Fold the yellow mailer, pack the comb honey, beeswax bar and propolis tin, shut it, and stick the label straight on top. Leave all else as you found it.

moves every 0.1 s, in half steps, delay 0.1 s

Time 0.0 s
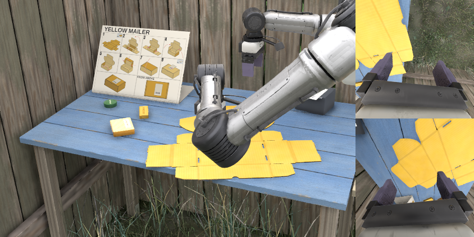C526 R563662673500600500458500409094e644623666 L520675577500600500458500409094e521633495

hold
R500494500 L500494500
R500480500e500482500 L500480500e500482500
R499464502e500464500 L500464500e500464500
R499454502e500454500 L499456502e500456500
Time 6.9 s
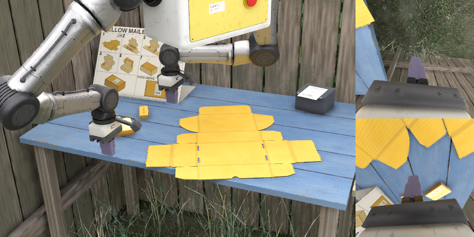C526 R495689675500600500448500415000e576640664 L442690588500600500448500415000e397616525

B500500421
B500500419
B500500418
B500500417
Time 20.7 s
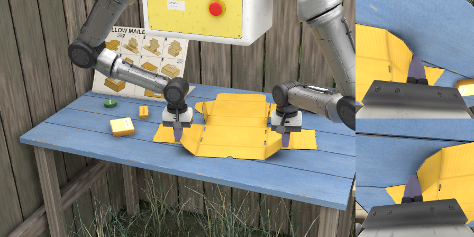C526 R581706618501600500402501519000e615642546 L496706634500600500402500519000e424629652

R446486509 L554486491
R444492510 L556492490
R444498510 L556498490e548528499
R443510509 L556510490e552528497
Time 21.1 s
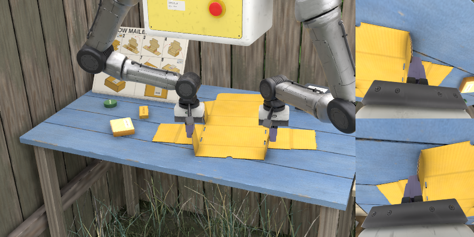C526 R570703621500600500402500519000e607646550 L508703632500600500402500519000e433635651

R444520508 L554520491e553528493
R451530508 L549530492
R460538507 L540538493
R472540504 L529540495
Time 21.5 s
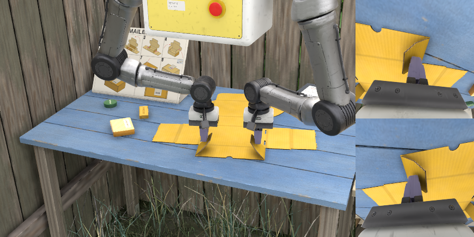C526 R560707622500600500402500519000e601648553 L518707630500600500402500519000e441640650

R483530502 L517530498
R493486500 L506486499
R503440500 L496438499
R522412497e534490491 L479412504e467480523
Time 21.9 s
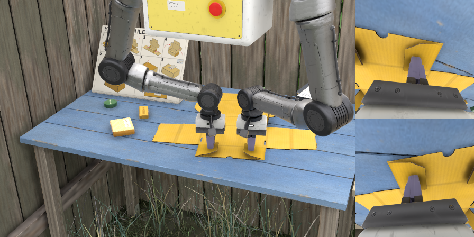C526 R556711623500600500402500519000e597649554 L522711629500600500402500519000e446642648

R535410494500498500510e544488491 L467410507500502500510e461472528
R523442490500484500508 L479442517500514500508
R499482484500470500511 L500482523500530500513
R489500482500462500500 L512500527500536500500
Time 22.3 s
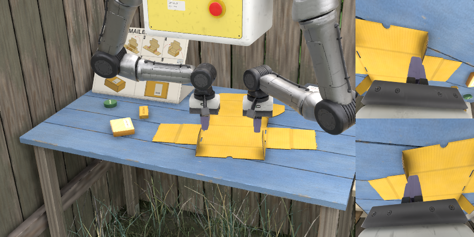C526 R560694622500600500401500514000e604647553 L518695631501600500403501523002e439638653

R486502482500462500514 L515500526499538502509
R486502482500462500500 L517500528500538500500
R485502484500462500515 L515502526500538500517
R486502482500462500500 L513502525500538500500
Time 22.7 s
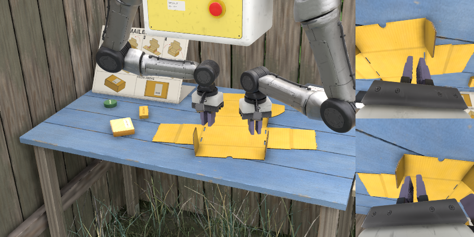C526 R557695618500600500401500486015e608646553 L521695637501600500413500549017e443635660

R486504482500462500506 L515502526500538500506
R486504482500462500500 L515502526500538500500e523484535
R485504484500462500505 L515504526500536500507
R485506484500464500500 L515506526500536500500
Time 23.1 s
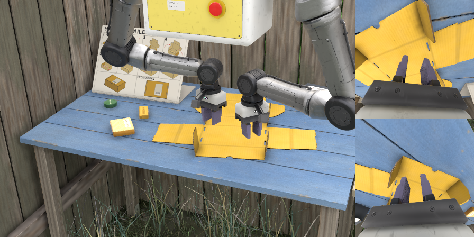C526 R554695614500600500409500458027e611645555 L524695642500600500431500572031e448633667

R486508482500464500506 L515508524500538500506
R487512480498462499500 L515510526500538500500
R486514482498462499505 L515512526500538500506
R485514484499462502500 L515514526500538500500
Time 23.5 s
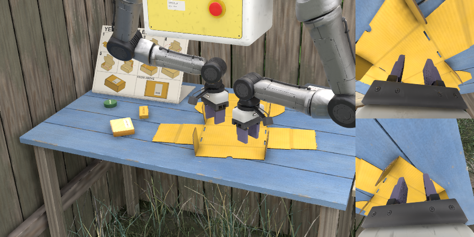C526 R551697610500600500424501434038e613644557 L528697648500600500454500589044e452630673

R483516482499462502506 L515514526500538500507
R486520482500462500500 L515518526500536500500
R485522484500464500505 L515522526500536500506
R486524482500464500500e505498519 L513524525500538500500
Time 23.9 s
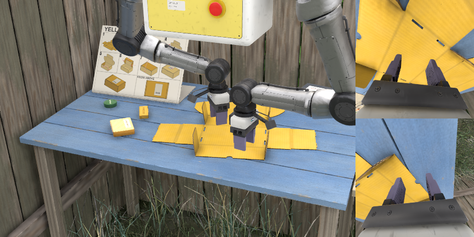C526 R547701606500600500446500416049e614644560 L531700654500600500481500598058e457627677

R486526482500462500505 L515524526500538500506
R485526484500462500500 L515526526500538500500e531488519
R485524484499466502500 L515524524500534500500
R492514491500478500500 L509514514500520500500
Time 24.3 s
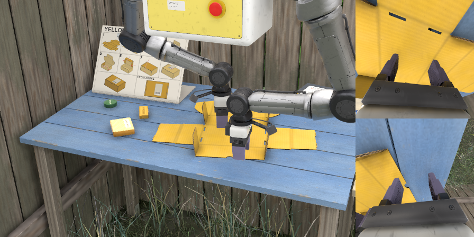C526 R544707602500600500472500404059e614644564 L534706659500600500509500600070e463625680

R498504496 L504504505
hold
L498500499500500500500
R500504500 L500504500
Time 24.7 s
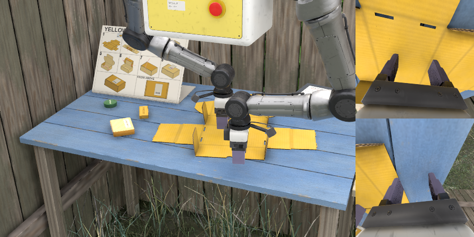C526 R543708601500600500482500402059e614644565 L535708661500600500518500598070e465625681

R498526499 L498526499
R494546498499502502500 L497546498500502500500
R495540496 L498542496
R498522499 L501524498
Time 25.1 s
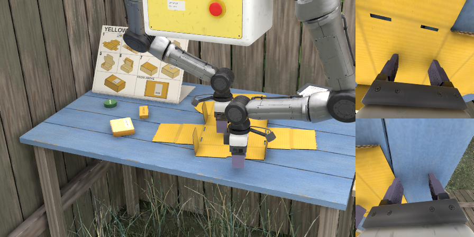C526 R543714601500600500481500402059e612645565 L535713661500600500519500598070e466627680

L500514500
L499512502
R501500506 L499514502
R502500511
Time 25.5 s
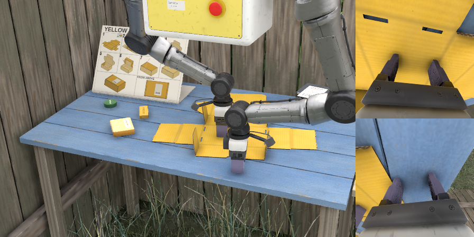C526 R542716601500600500481500402059e611645565 L535716661500600500520500598069e467628678

R504500515
R503500512
R503496510
R502490507
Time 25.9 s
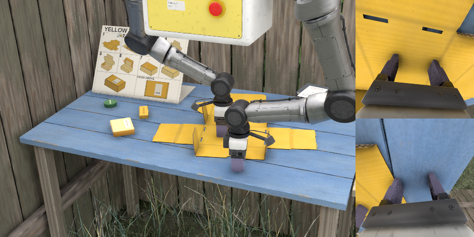C526 R543716603500600500481499402059e611645566 L535716661500600500520500598069e467628678

R502480507
R503472510
R503466512
R502464517503500500500 L498514499
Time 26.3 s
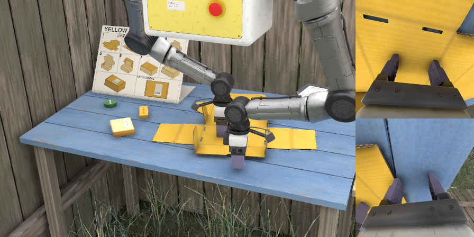C526 R543713603500600499481499402059e612645566 L535716661500600500519500598069e467628678

R503464520
R503464520
R502464511 L497514498500500500500
R501468506
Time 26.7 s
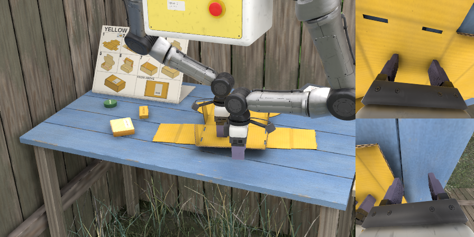C526 R543706606500600499481499402059e614644568 L535716661500600500519500598070e467628678

R504484518506500499500
R509502547511500498500
R511522558512500497500
R508536549510500497500
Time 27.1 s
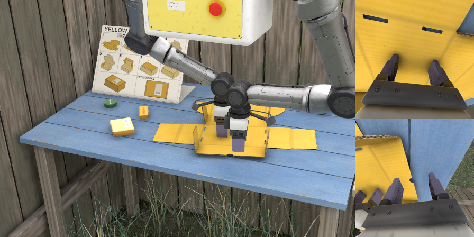C526 R544703611501600504481504402059e614643570 L535716661500600500519500598070e467628678

R505550526506500499500
R504556511
R504538508
R505510514
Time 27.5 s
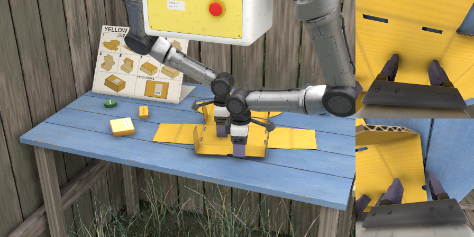C526 R546714619502600508481509402059e611644573 L535716661500600500519500598070e467628678

R504482515497500500500
R502466514492500501500e510492523
R504458521489500502500
R505458529489500502500
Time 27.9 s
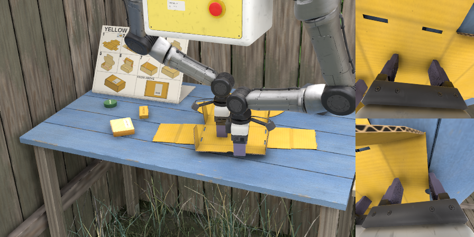C526 R546711621501600505481505402060e612643576 L535716661500600500519500598070e467628678

R507462540
R508468546499502502479
R505484536
R505498524503502500460
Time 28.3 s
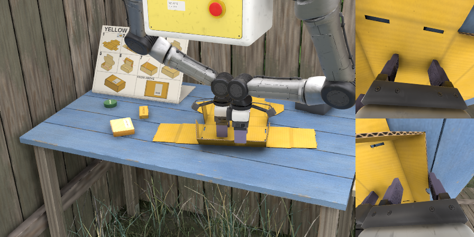C526 R547703628500600499481499402060e613641583 L535716661500600500519500598069e467628678

R505504514503500500460
R505502514503500500460
R505502514501502498460
R504504511501502498462
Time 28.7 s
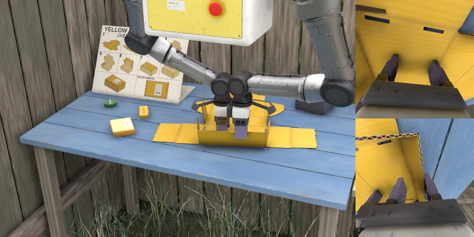C526 R548703631500600500481499402033e613641584 L535716661500600500519500598069e467628678

hold
hold
hold
hold
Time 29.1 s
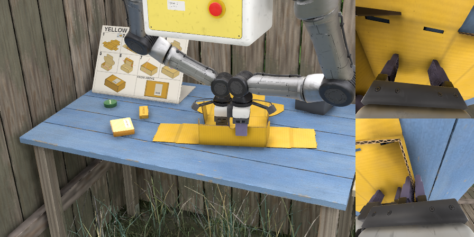C526 R548703632500600500481500402005e613641584 L535716661500600500519500598069e467628678

R500500493
hold
R500504493
R500506493
R500510493
R500514493 L498506499
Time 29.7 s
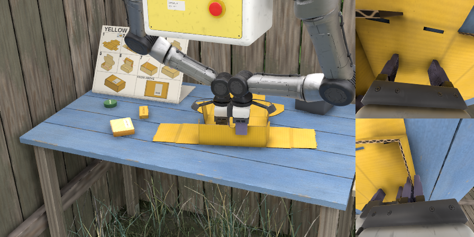C526 R548703633500600502482502402002e613641584 L535716661500600500519500598069e467628678

L497472500497500500500
R500514490 L494432508494500501504
L483418529485500504500
L474430548474500505507
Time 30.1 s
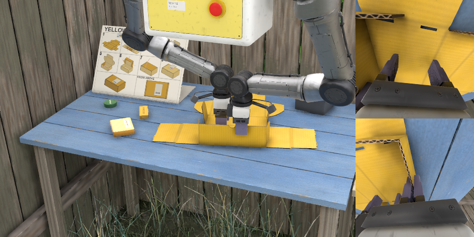C526 R548703633500600502482502402002e613641584 L534707663500600497520503598070e464625681

L468444559466500505500
L467452560465500506510
L467462560464500508500
L470472560464500508503
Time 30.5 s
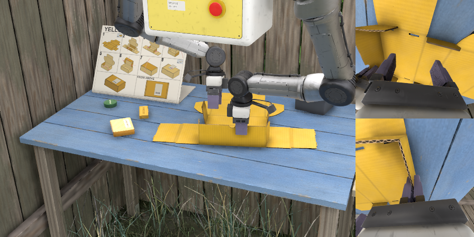C526 R548703633500600502482502402002e613641584 L528695676495596473519528594080e457615689

L470484560465500506500
L469502557468500506500e516492509
L477540540476500505500e532512497
L486568522486500502500e544530485
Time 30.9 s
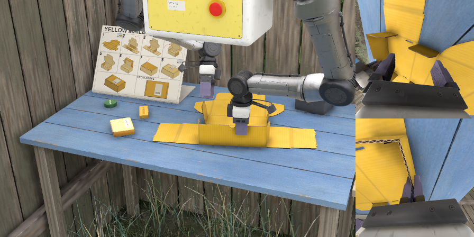C526 R548703633500600502482502402002e613641584 L522693689490586450517550585083e458611692

L492554504e529526485
L497520500499500502500
hold
hold
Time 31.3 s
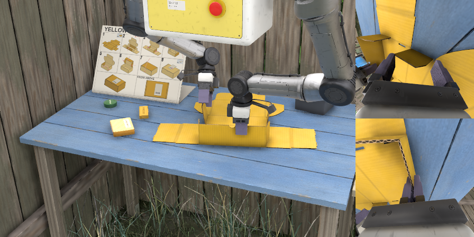C526 R548703633500600502482502402002e613641584 L521702691490584446516555582083e464615689

hold
hold
L498502496
hold
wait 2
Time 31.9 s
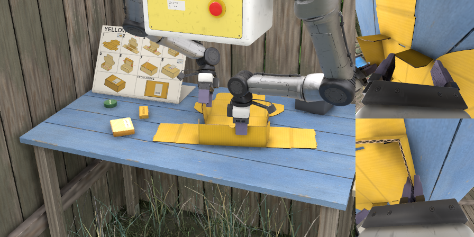C526 R548703633500600502482502402002e613641584 L520702691489584447516554582083e464615689

L499500492500498500500
L496500485
L496502482500498500500
L498500483
L496492485504500498500
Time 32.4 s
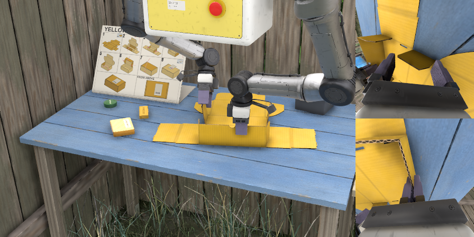C526 R548703633500600502482502402002e613641584 L520702688490584447515554583083e462616689

L497484480508500499500
L495480471513500500500
L493476460515500496500
L489476452517500498500
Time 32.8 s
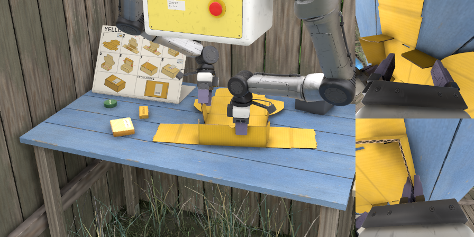C526 R548703633500600501482501402003e613641584 L520699686491588453515548586084e457613690

L490480444517500498500
L493488437518500496500
L491496433517502498500
L492506431514502498500
